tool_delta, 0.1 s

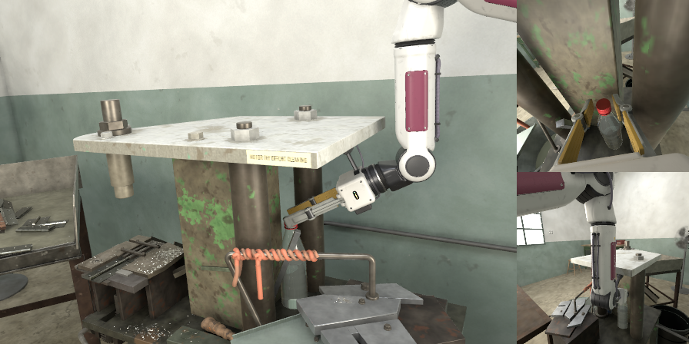R 59 326 859, -87 44 21, 24 0 97, 42. Camera 547, -2 25 97, 100 7 0

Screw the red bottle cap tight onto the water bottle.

R500500500500500500460
